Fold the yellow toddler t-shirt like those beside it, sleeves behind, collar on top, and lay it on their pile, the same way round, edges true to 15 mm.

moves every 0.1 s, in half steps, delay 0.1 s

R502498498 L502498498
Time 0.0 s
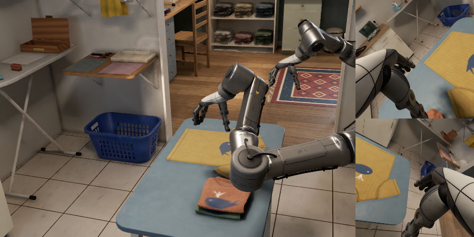C525 R609664674500600500419500559104t509490633i525612635m507613635r489613631e696644707 L526665590500600500581500441104t509510633i525388635m507387635r489387631e544655495

B504497505
B513491519
B525483537
B536476553
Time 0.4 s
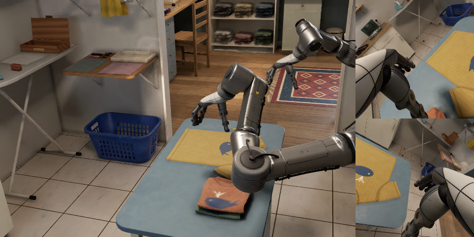C525 R604663674500600500417500556104t509490633i525612635m507613635r489613631e692644709 L524665587500600500583500444104t509510633i525388635m507387635r489387631e544655494

B544471563
B546470566
B543472562
B536477552
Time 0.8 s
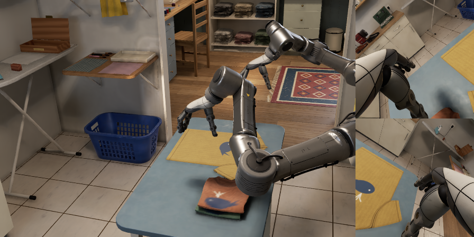C525 R575665678500600500409501540104t509490633i525612635m507613635r489613631e658644726 L511666579500600500591500459104t509510633i525388635m507387635r489387631e548655489

B525484537
B512492518
hold
hold
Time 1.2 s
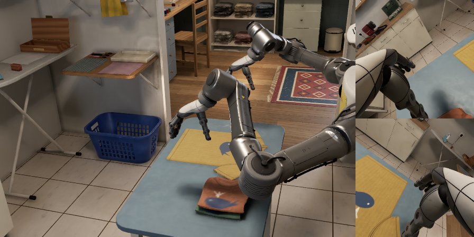C525 R560664676501600500405501532104t509490633i525612635m507613635r489613631e634644733 L506666572500600500595500468104t509510633i525388635m507387635r489387631e551655485

R502498498
hold
hold
hold
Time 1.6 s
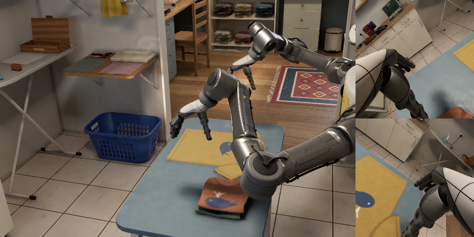C525 R561664676500600500405500532104t509490633i525612635m507613635r489613631e634644733 L506666572500600500595500468104t509510633i525388635m507387635r489387631e551655486

hold
hold
hold
hold
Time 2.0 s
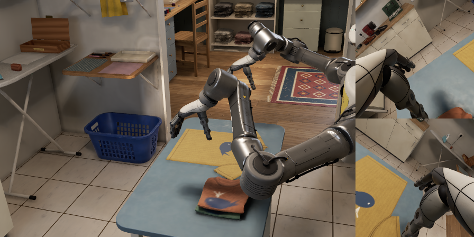C525 R561664676500600500405500532104t509490633i525612635m507613635r489613631e634644733 L506665572500600500595500468104t509510633i525388635m507387635r489387631e551655486

hold
R503500496496500501500
R504500489486502500500
R505502481474504499500
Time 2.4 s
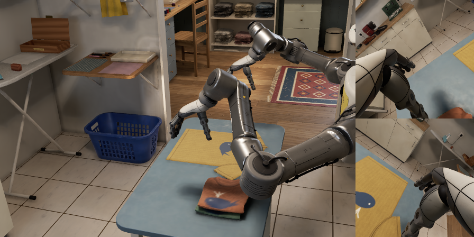C525 R561664675500600498405501532104t509490633i525612635m507613635r489613631e634644733 L506665572500600500595500468104t509510633i525388635m507387635r489387631e551655486

R503500472464504500500e515522509
R503498460451508500500e517524507
R504492444438512497500e515526505
R505488428426516491500e508536501
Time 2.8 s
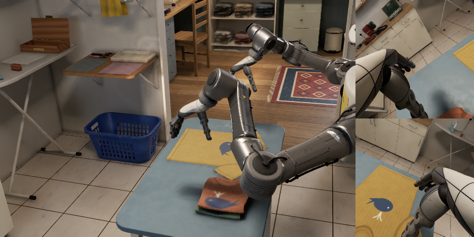C525 R561664667500595469407511535104t509490633i525612635m506613635r489613631e637648734 L506665572500600500595500468104t509510633i525388635m507387635r489387631e551655486

R502478419420520484500e504532501
R500466417411526476500e500534498
R496454418404530467500e495540495
R491440423398534458500e491544492
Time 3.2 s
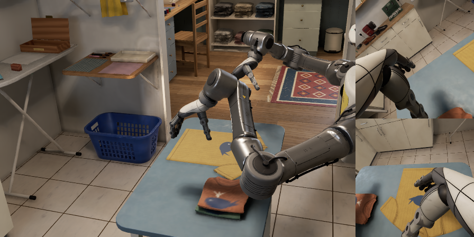C525 R561658649501562422416544534104t509490633i525612635m506613635r489613631e638654734 L506666572500600500595500468104t509510633i525388635m507387635r489387631e551655486

R483428438392536446500e495544493
R473420459386538435500e495544491
R456416482380540422500e494550489
R439420510376540409500e492554486
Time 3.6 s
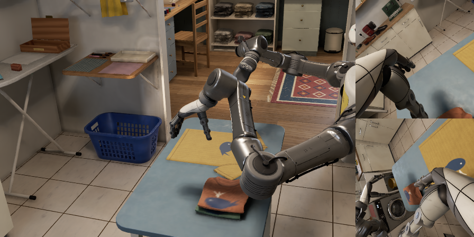C525 R556640637487492401450586499104t509490633i525612635m506613635r489613631e637661733 L506666572500600500595500468104t509510633i525388635m507387635r489387631e551655486

R422434537374538398500e496554487
R407458565369534390500e497556485
R396488585366530385500e499558484
R389522600362528382500
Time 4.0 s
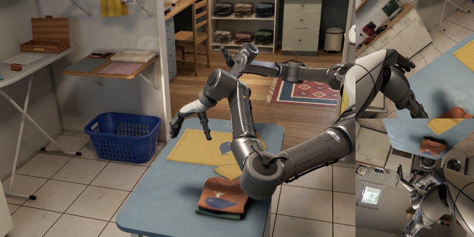C525 R536626648437446445504569427104t509490633i525612635m506613635r489613631e636670731 L506665572500600500595500468104t509510633i525388635m507387635r489387631e551655486

R380552603359526380500
R377568588360526384500
R378560547373526400500
R386540500397528417500
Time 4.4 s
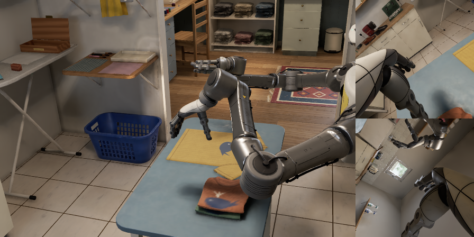C525 R510638670400492497505468405104t509490633i525612635m506613635r489613631e633680727 L506665572500600500595500468104t509510633i525388635m507387635r489387631e551655486

R404524459423528430500e407480449
R422522435440526435500e406470445
R441530422450524436500e410460444
R457536419459524436500e417454443
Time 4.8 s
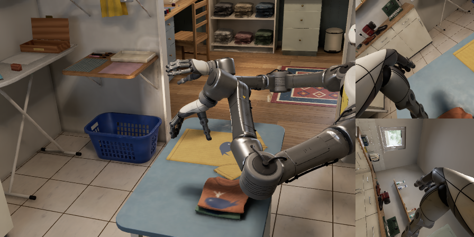C525 R490647662410543506463431437104t509490633i525612635m506613635r489613631e616676718 L506666572500600500595500468104t509510633i525388635m507387635r489387631e551655486

R476542417468522438500e423450442
R492546419474522439500e432446445
R507550436480526440500e446450452
R518554458482528442500e453450457
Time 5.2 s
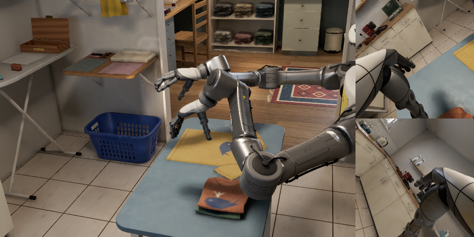C525 R486658646438578504427444462104t509490633i525612635m506613635r489613631e601667707 L506666572500600500595500468104t509510633i525388635m507387635r489387631e551655486

R526554480483530444500e467458468
R531552497485532447500e476462475
R533548508488532451500e481466480
R532540514491530458500e488476486
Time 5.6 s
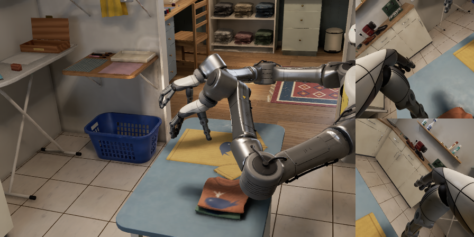C525 R492671642474596503404475486104t509490633i525612635m506613635r489613631e594658700 L506666572500600500595500468104t509510633i525388635m507387635r489387631e551655486

R532530514494524466500e490484488
R528522511495520473500e492484490
R521514508497514481500e495490493
R513506506498508489500e495490495
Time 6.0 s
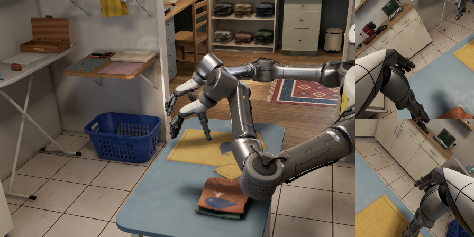C525 R499678645497600500400497504104t509490633i525612635m506613635r489613631e593654699 L506666572500600500595500468104t509510633i525388635m507387635r489387631e551655486

Re498496498
hold
hold
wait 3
R506496501
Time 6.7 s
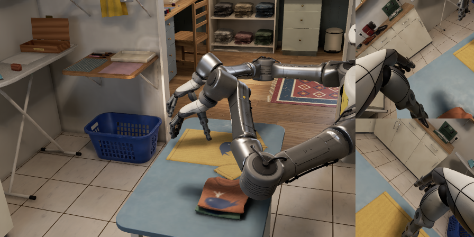C525 R500679645500600500400500506104t509490633i525612635m506613635r489613631e592653699 L506666572500600500595500468104t509510633i525388635m507387635r489387631e551655486

hold
hold
hold
R502500502t500503501i500497501m500497500r500497500 L506500503t500497501i500503501m500503500r500503500
R500502500t501506501i500494501m500493500r500493500 L511502506500502500500t501494501i500507501m500507500r500507500
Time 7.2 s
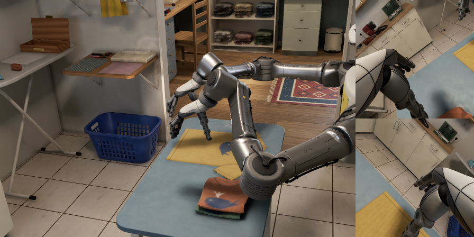C525 R500678645500600500400500506104t509490633i525612635m506613635r489613631e593653699 L506666572500600500595500468104t509510633i525388635m507387635r489387631e551655486

R497504495t501509500i500491500m500490500r500491500 L519506509500506500500t501491500i500509500m500510500r500509500
R494508491t502510500i500490500m500489500r500490500 L526510513500508500500t502490500i500510500m500510500r500510500
R490512486t502509500i500491499m500490500r500490500 L534516516500510500500t502491499i500509499m500510500r500510500
R489516484t502510500i500491500m500490500r500489500 L539520519500512500500t502491500i500510500m500511500r500511500
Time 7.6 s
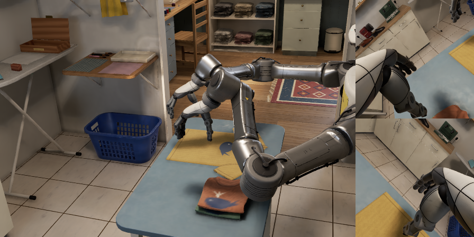C525 R499680644500600500400500506083t510501634i525601636m506601635r489602631e592653698 L510668573500600500593500464083t511499634i525399636m506399635r489398631e551656486

R487518483t502510500i500490500m500489500r500489500 L543524522500514500500t502490500i500510500m500511500r500511500
R487520483t502510500i500489500m500489500r500489500 L543528524500514500500t502489500i500510500m500511500r500511500
R486522485t502510500i500489500m500489500r500489500 L543530524500514500500t502489500i500511500m500511500r500511500
R487524483t502510500i500489500m500489500r500489500 L541530523500514500500t502489500i500511500m500511500r500511500
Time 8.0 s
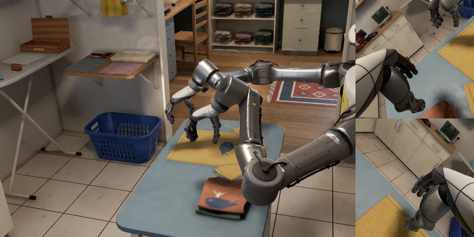C525 R495684640500600500400500506058t512513634i525587636m506587635r489588631e589655694 L518673578500600500589500455057t513486634i525413636m506413635r489412631e552659485

R489524484t501509500i500495500m500495500r500495500 L541532521500512500500i500505500m500505500r500505500
R488524486t500502500i500496500m500496500r500496500 L539534521500512498500t500498500i500504500m500503500r500504500
R488524486t500502500i500498500 L537534521500512498500t500498500m500501500
R490524486t500502500i500497500 L535534520500514500500t500496499i500505499m500503499
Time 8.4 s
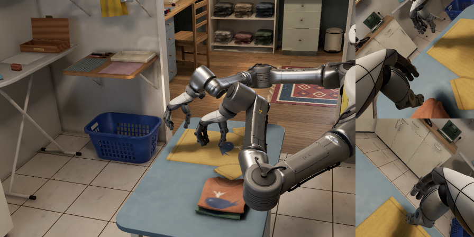C525 R492690637500600500400500506042t514521634i525579636m506579635r489579631e588658690 L526680582500600500585500447041t514478634i525421636m506421635r489421631e552664486

R490526488t501510498i500493499m500497499 L531536520500512500500t500501500i500501500m500501500
R492526488t500501500i501500500m501500500 L531536520500512500500t500499500i500501500
R492528490i500502500m500501500 L529538517500512500500t500501501i500498501
R492528488500500500500 L529538517500512500500i500499500
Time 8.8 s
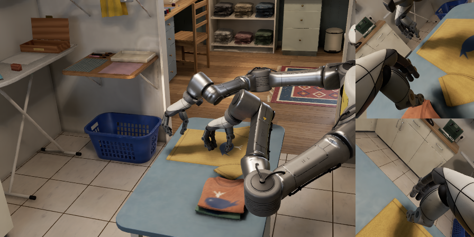C525 R490695634500600500400500506034t515526633i525576635m507577635r489578631e586661686 L532688586500600500580500440038t514477634i525423635m506422635r489422631e553670487

R492528490 L527540517500510500500
R494526491 L524542516500510500500
R494528491 L524544516500510500500
R494530491 L524546516500510500500
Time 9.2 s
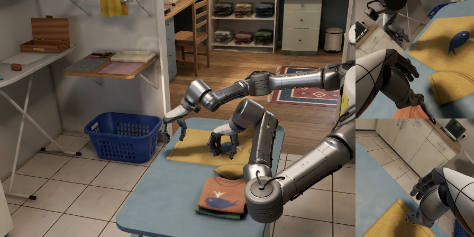C525 R487702632500600500400500506039t514523634i525578635m506578635r489578631e585664683 L537697589500600500575500434039t514477634i525422635m506422635r489422631e554676488

R495532493 L520546514500508500500
R497530493 L518544513500508500500
R497524495 L514536511500508500500
R498516498e497504491 L513528508
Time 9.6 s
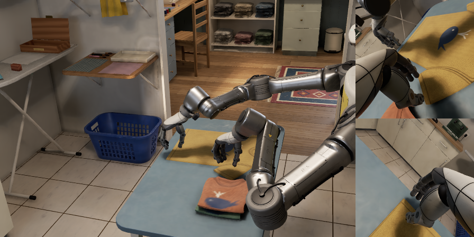C525 R486708630500600500400500506039t514523634i525578635m506578635r489578631e585667680 L540707592500600500570500429039t514477634i525422635m506422635r489422631e557683489

R500510498 L509518506502502500500
R502506500 L506512503500502500500
R502502500
hold
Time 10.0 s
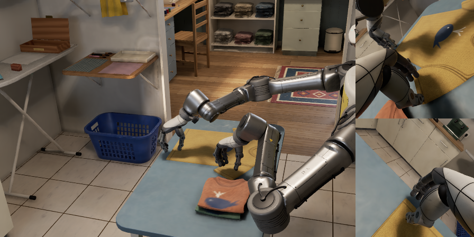C525 R485711630500600500400500506039t514523634i525578635m506578635r489578631e585668679 L542711592500600500569500428039t514477634i525422635m506422635r489422631e558687489

hold
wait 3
L504498503
hold
hold
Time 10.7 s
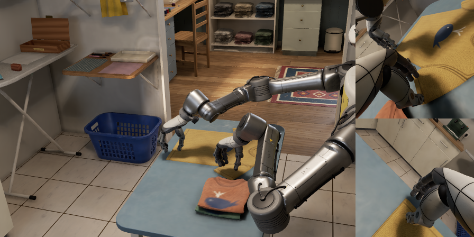C525 R485711630500600500400500506039t514523634i525578635m506578635r489578631e585668679 L542711593500600500569500428039t514477634i525422635m506422635r489422631e558687489

L504496501
hold
L502498500
R504502501 L502504502
R504508501 L502508502
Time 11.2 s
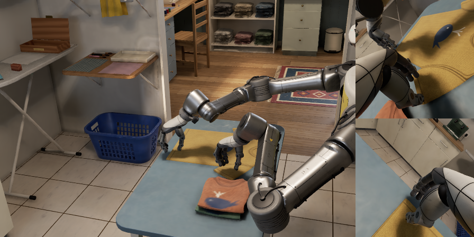C525 R485711630500600500400500506039t514523634i525578635m506578635r489578631e585668679 L542710593500600500569500428039t514477634i525422635m506422635r489422631e558687489

R504516501 L502514502
R504518501 L500518502
R506520501 L500522502
R506520503 L502522502
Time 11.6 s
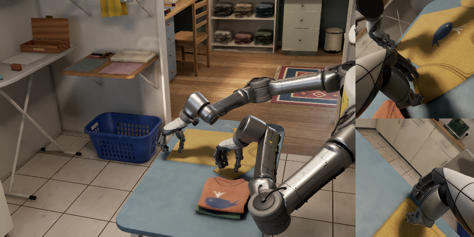C525 R485714629500600500400500506039t514523634i525578635m506578635r489578631e585670679 L541713593500600500569500428039t514477634i525422635m506422635r489422631e559688489

R506522503 L502522502
R504520501 L502520502
R504516501 L502516502
R504512503 L502512502
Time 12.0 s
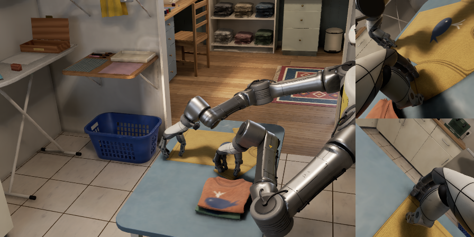C525 R486719630500600500400500506039t514523634i525578635m506578635r489578631e586673679 L541718593500600500569500428039t514477634i525422635m506422635r489422631e561691489

hold
hold
hold
Rm500500501
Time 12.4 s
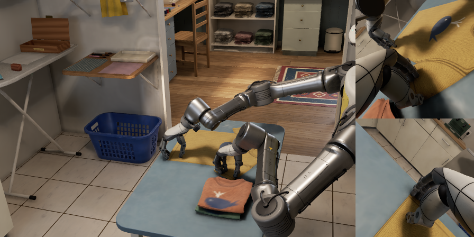C525 R486720630500600500400500506039t514524634i525578635m506578635r489578631e586674678 L541720593500600500569500428038t514477634i525422635m506422635r489422631e561692489

Rt500502500i500498500m500498500r500498500 Lt500497500i500502500m500502500r500502500
Rt501504500i500495500m500496500r500495500 Lt501495500i500504500m500505500r500505500
Rm500496500r500495500 Lt501495500i500504500r500505500
Rt501504500i500495500m500496500r500495500 Lt501495500i500504500m500505500r500505500
Rt501504500i500495500m500496500r500495500 Lt501496500i500505500m500505500r500505500
Ri500495500m500496501r500495500 Lt501496500r500505500
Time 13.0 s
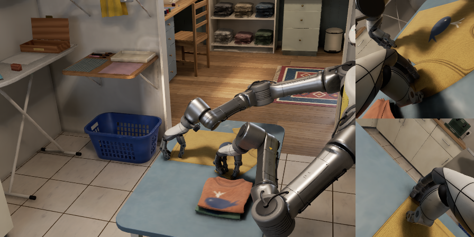C525 R486720630500600500400500506031t515526634i525573635m506574635r489573631e586674678 L541720593500600500569500428029t515472634i525426635m506427635r489427631e561693489

Rt501504500i500495500m500496501r500495500 Lt501496500i500505500m500505500r500505500
Rt501504500i500495500m500496500r500495500 Lt501496500i500505500m500505500r500505500
Rt501505500i500495500m500495500r500495500 Lt501496500i500505500m500505500r500505500
Rt501505500i500495500m500496500r500495500 Lt501496500i500506500m500505500r500505500
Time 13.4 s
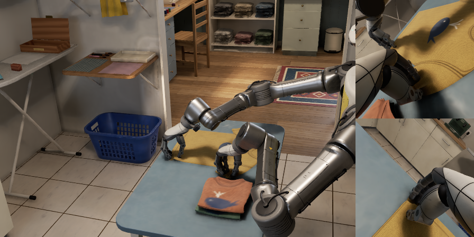C525 R486720630500600500400500506022t515529634i525567635m506568635r489567631e586674678 L541720593500600500569500428019t516467634i525431636m506433635r489433631e561693489

Rt501505500i500495500m500496500r500495500 Lt501496500i500506500m500505500r500505500
Rt501506500i500495500m500496500r500495500 Lt501496500i500507500m500505500r500505500
Rt501506500i500495500m500496501r500495500 Lt501496500i500507499m500505500r500505500
Rt501507500i500495500m500496501r500495500 Lt501496500i500508499m500505500r500505500
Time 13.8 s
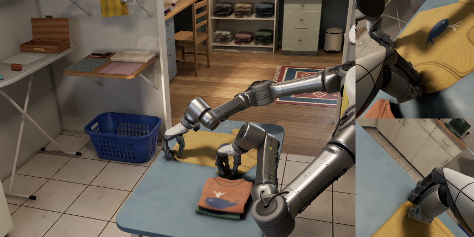C525 R486720630500600500400500506013t516533635i525561636m506563635r489560632e586674678 L541720593500600500569500428008t516462634i525436636m506439635r489440631e561692489

Rt501508499i500494500m500495500r500494500 Lt501495500i500508499m500505500r500505500
Rt501508499i500494499m500495500r500494500 L502502500t501495500i499507499m500506500r500505500
Rt501503499i500495499m500495500 Lt501494500m500506499r500504500
Ri500496499m500495500 Lt501493499i499502499
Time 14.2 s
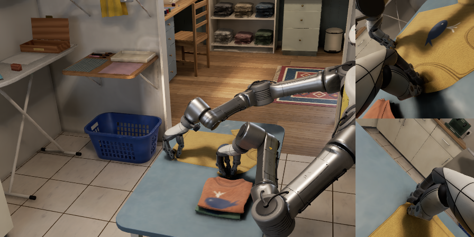C525 R486720630500600500400500506003t516537635i525555636m506557635r489554632e586674678 L541720593500600500569500428001t517460635i526442636m507444636r489446632e561692489

Rt501506498i499498499 Lt502486495i498509497m500505497
Rt502521494i497491497m500497498 Lt503472488i496517493m499509495
Rt504535486i495484493m500493495 Lt505461480i495524490m498513493
Rt506542480i494479490m499491494 Lt505461480i495524489m498514493
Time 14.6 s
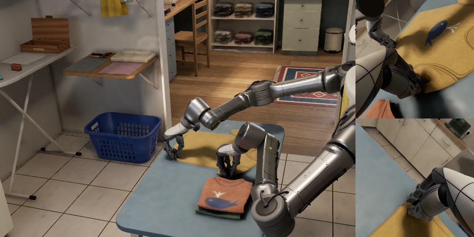C525 R486720630500600500400500506001t516536635i525553635m506554635r489552632e586674678 L541720593500600500569500428000t517457635i524444636m507445636r489448632e561692489

Rt505541480 Lt504467482
Rt506541480m499488494 Lt503471483m501504498
Rt506541480 Lt503471483
Rt506541480 Lt503471483m500501499
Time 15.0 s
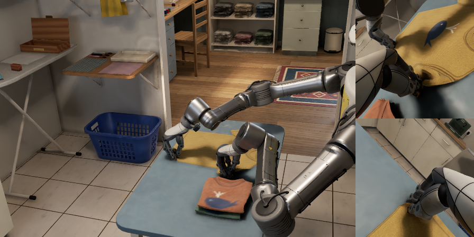C525 R486720630500600500400500506000t517539635i526553635m506555635r489552632e586674678 L541720593500600500569500428000t519448632i526444636m505457630r489449631e561692489

Rt506542479i493479489 Lt503470483
Rt506542479 Lt503470483
Rt506542480 Lt503470483
Rt506541480 Lt503470483
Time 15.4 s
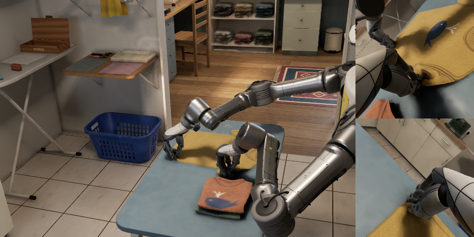C525 R486720630500600500400500506000t517539635i526554636m509555635r489552632e586674678 L541720593500600500569500428000t519448632i526443637m505457630r489449632e561692489

Rt506541480 Lt503470483
Rt506541480 Lt503470483
Rt506541480 Lt503470483
Rt506541480 L502500500t503470483
R504500501t506541480m496487494 L502498500t503470483
R506496501t505541480 L502492502t503470483
R508488501t505541479 L499480504t503471483
R510478502t505541479 L499468506t503471483
R512468502t506541479 L501458508t503471483
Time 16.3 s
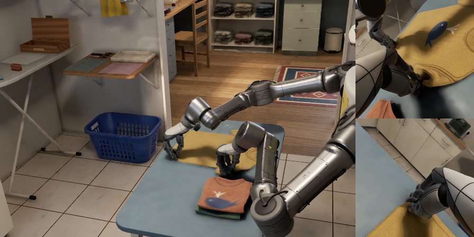C525 R487719630500600500400500506000t517540635i526554636m507555636r489552632e586674679 L541718594500600500569500428000t519448632i526443637m505457630r489449632e560691490

R512464502t506541479 L501452508t503470483
R509464504t506541479 L500450510t503470483
R505462505t506541479e495474505 L500448510t503471483
R505462509t506541479 L502448513t503471483
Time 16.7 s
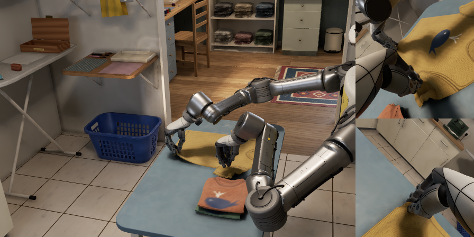C525 R488712630500600500400500506000t517540635i526554636m507555636r489551632e586671681 L540709595500600500569500428000t519448632i526443637m505457630r489449632e556686492

R506462509500502500500t506541479 L502446513t499499500i498507497m501490504r500496500
R508464512t506541479 L502446513
R506462511t506541479 L502448513500502500500t500497498i497509496m501493503
R506462511t506541479 L503448515t501489495i496513495m500497501
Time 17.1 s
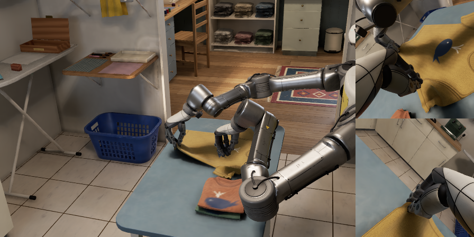C525 R489705632500600500400500507000t517540635i526554636m507555636r489551632e586666684 L540698597500600500569500428000t519449633i527442637m506452632r489446631e552680496

R506464511t506541479 L503448515t502490495i496513495
R507464516500502500500t506541479 L503448515t502491496i497512496m500498502
R507464517t506541479 L505448515t500501499i498507497m500495503
R507464517500502500500t506541479 L505448515500502500500t499505501i499505499m500494504
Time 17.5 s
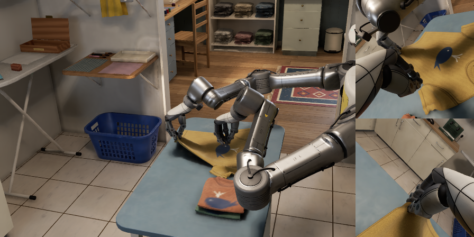C525 R490698634500600500400500507000t517540635i526554636m507555636r489551632e586663686 L540688600500600500568500427000t519448632i527441637m506452631r489445632e548673500

R507464516500502500500t506541479 L505448517
R509466518500504500500t506541479 L505448517500502500500i499504499
R509466520t506541479 L507450519t500502500
R509468520500502498500t505541479 L507450519500502500500i499503499
